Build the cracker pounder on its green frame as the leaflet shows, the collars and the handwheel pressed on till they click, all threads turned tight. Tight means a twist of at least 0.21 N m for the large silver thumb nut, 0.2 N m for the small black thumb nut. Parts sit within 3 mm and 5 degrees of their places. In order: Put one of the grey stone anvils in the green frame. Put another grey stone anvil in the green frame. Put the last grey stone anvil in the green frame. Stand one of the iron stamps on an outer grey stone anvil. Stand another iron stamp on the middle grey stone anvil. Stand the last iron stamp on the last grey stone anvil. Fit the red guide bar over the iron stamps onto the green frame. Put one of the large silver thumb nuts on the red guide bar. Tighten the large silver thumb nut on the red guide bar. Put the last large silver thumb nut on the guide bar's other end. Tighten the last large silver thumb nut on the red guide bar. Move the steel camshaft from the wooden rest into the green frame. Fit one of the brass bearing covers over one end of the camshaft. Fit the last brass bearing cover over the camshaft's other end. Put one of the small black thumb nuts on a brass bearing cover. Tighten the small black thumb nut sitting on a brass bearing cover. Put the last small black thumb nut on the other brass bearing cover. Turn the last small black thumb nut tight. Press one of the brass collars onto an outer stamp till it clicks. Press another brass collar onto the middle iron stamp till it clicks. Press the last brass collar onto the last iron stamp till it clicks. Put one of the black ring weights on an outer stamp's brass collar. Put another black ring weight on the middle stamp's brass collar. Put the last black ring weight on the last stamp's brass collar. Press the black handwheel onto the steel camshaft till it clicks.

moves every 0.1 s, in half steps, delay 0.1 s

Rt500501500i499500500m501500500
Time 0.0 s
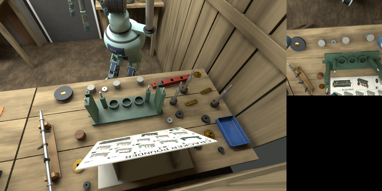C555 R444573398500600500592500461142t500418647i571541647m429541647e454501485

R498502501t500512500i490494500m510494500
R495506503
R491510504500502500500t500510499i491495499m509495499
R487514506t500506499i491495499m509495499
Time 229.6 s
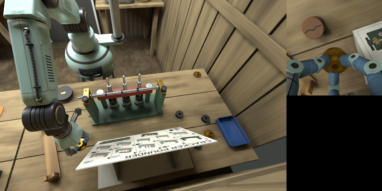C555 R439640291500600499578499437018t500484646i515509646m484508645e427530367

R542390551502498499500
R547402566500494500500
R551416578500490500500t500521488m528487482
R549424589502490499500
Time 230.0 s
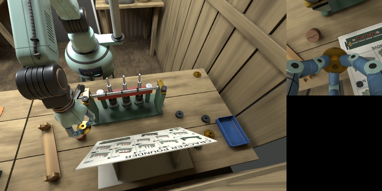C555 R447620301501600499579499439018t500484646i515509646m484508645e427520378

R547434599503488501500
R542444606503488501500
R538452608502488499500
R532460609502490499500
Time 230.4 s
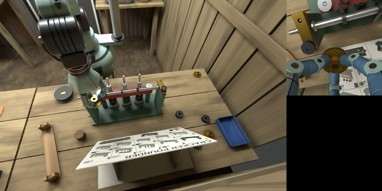C555 R457606322500600499584499445018t500484646i515509646m485509645e426509397

R525472603502492499500
R518488580502494499500
R512502552
R507504523
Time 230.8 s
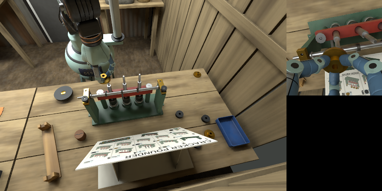C555 R463600343500600499587499451018t500484646i515509646m485509645e420503413

hold
R500500500
hold
R500500500503500501500m528488482
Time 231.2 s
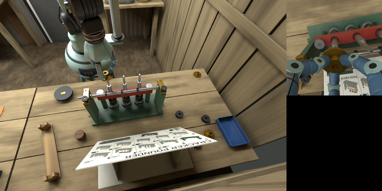C555 R464600346501600499587499451018t500484646i515509646m485509645e420503414

R502502499504500500500
R502504499504500500500
R500506500
R499506503502498499500
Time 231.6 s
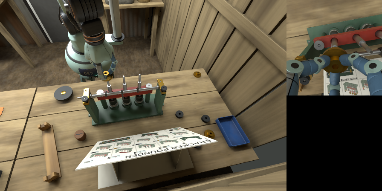C555 R464601346500600502587501451018t500484646i515509646m485510645e421503412

R499508503
R500510500500500500500
R500510500
R500510500
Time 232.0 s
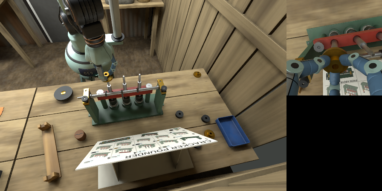C555 R464603347501600503587501452018t500484646i515509646m485510645e421504412

R500508500
R500510500
R500510500i472485480
R500510500
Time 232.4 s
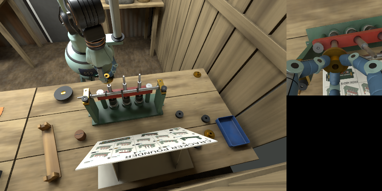C555 R464605347501600503587501452018t500484646i516509646m485510645e422504411

R500508500
R500508500
R500510500
R500510500
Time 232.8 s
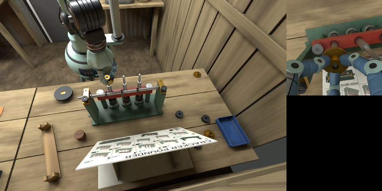C555 R464607347501600503587501452018t500485646i516509646m485510645e422504410

R500510500
R498510501
R498510501
R500508500t501521488i471485480m528488483
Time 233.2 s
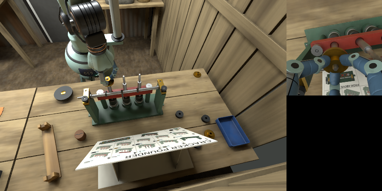C555 R464610347501600503587501452018t500485646i516509646m485510645e423504409

R500508500
R500510500
R500510500
R500510500
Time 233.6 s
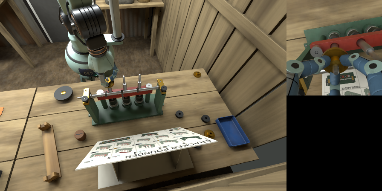C555 R464613347501600503587501452018t500485645i515510646m485510646e423505408

R500510500
R500510500
R501508502
R501508502
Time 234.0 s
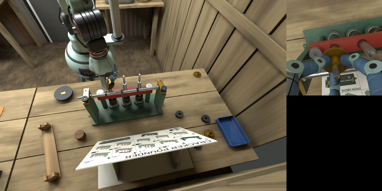C555 R464615347501600503587501452018t500485645i515510646m485510646e424505407

R498512501
R498516501
R501520502
R501524502i473483480m526483481
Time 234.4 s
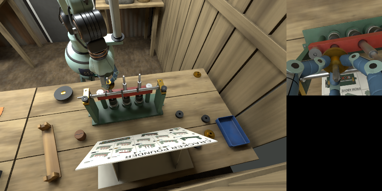C555 R464615347501600502587500452018t500485645i515510646m485510645e424505407

R498526501
R502500499500500500500
R502498499
hold
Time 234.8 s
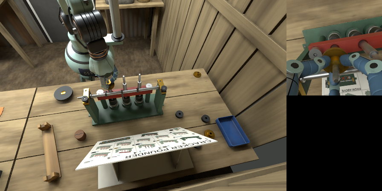C555 R464615346501600502587500452018t500485645i516509646m485509645e424505407

hold
R500500500
hold
R501502502503500501500t500516492i478488487m521489488
R499500503t500506498i492496497m507496497
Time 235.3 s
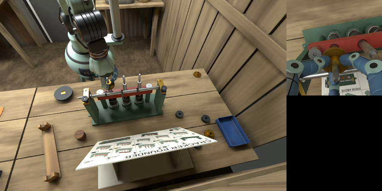C555 R464615346501600502587500452018t500485645i516509646m485509645e424505407

Rt500499500i501500500m499500500
R498498501t500497500i503501500m498501500
R500496500t500495499i504502499m496502499
R500480500t500487500i510505500m490505500
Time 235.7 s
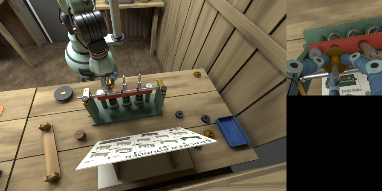C555 R464615347500600503587501452023t500482646i518511646m483510646e424505407

R502458495i508505500
R507434477t500493501i505503501m494503501
R514428456
R528468424
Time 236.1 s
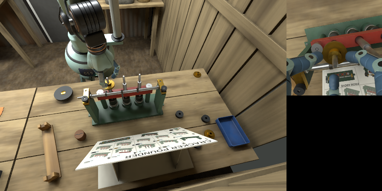C555 R465604343501600503587501452044t500470646i526515647m474515646e423505408

R540522403498500501500
R547558400
R550574410498500501500
R548578419
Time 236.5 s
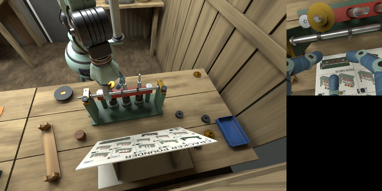C555 R474609324500600503587501452045t500470647i526515647m474515646e434515389

R545574427
R534558442496500500500
R520538459
R508518480
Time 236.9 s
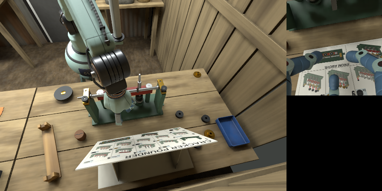C555 R482623310499600502587502452045t500470647i526515647m474515646e442526377

hold
R499500498
hold
hold
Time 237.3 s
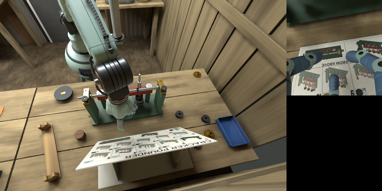C555 R483624308499600501587501451045t500470647i526515647m474515646e442526376

B500502500
B500506500
B500511500
B500515500
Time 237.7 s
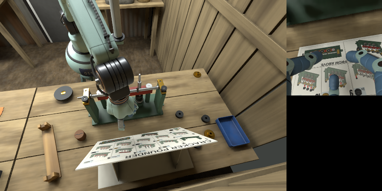C555 R484624308500600501587501451045t500470647i526515647m474515646e443526376

B500519500
B500523500
B500526500
B500529500
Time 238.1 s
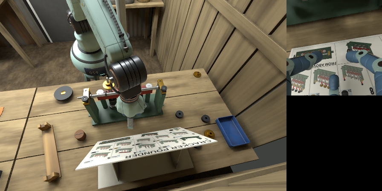C555 R494624310500600501587501451045t500470647i526515647m474515646e454526379

B500531500
B500534500
B500536500
B500537500
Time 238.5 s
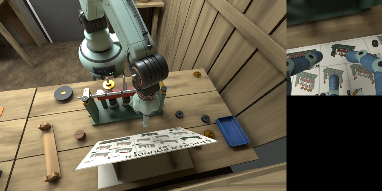C555 R506624313500600501587501451045t500470647i526515647m474515646e465526381

B500537500
B500538500
B500537500
B500537500
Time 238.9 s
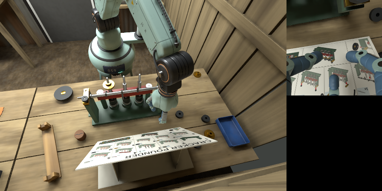C555 R523624316500600501587501451045t500470647i526515647m474515646e481526384

B500535500
B500533500
B500531500
B500528500
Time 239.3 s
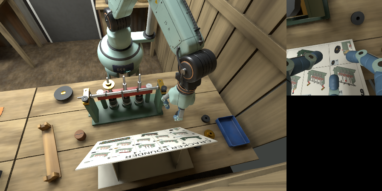C555 R538624319499600501587501451045t500470647i526515647m474515646e496526387

B500525500
B500521500
B500517500
B500514500
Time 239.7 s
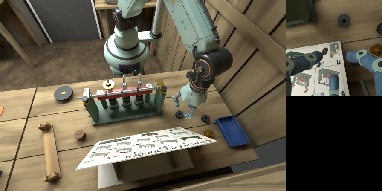C555 R548624321499600501587501451045t500470647i526515647m474515646e507526389

B500510500
B500505500
hold
hold
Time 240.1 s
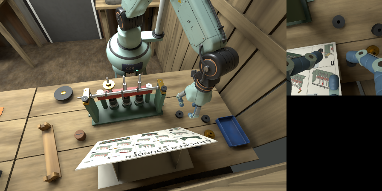C555 R552624322499600501587501451045t500470647i526515647m474515646e511526390

hold
hold
R517514494
R536530487
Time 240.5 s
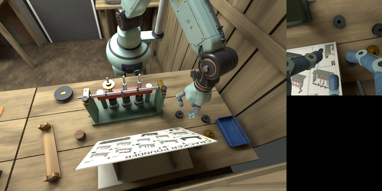C555 R553625321500600501587501451045t500470647i526515647m474515646e512527389

R562552477
R586568470
R597580467
R601586465497500499500
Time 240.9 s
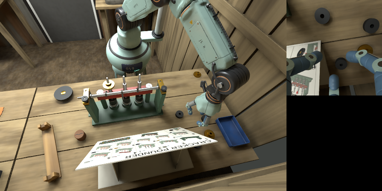C555 R570639315499600501587502452045t500470647i526515647m474515646e524543381

R597582467
R592578469
R567566477
R540550485
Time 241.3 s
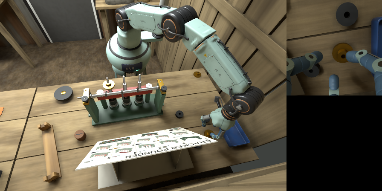C555 R588656309499600501587502451045t500470647i526515647m474515646e537570375

R517524494
R505508497
hold
R500500500499500498500
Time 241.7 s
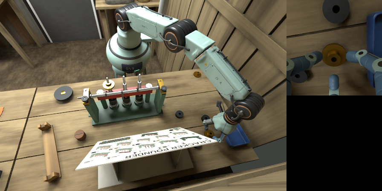C555 R590659308499600500587501451045t500470647i526515647m474515646e538575374

R500500500
hold
hold
hold
R499514498t500505500i495497500m504498500
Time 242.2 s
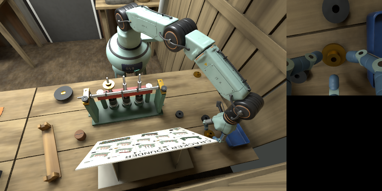C555 R590659308500600500587500451045t500470647i526515647m474515646e538574374

R500528496
R500528496t500505500i495497500m504498500
R500522500t500505500i495497500m504498500
R500512500t500505500i495497500m504498500
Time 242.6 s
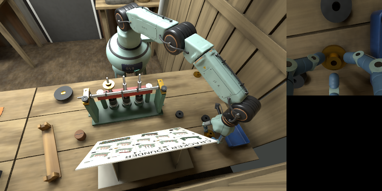C555 R590664308500600500587500451034t500476647i521512647m477513646e538578374

Rt500505500i495497500m504498500
Rt500505500i495497500m504498500
Rt500501500i495497500m504498500
Ri500500499m504498500
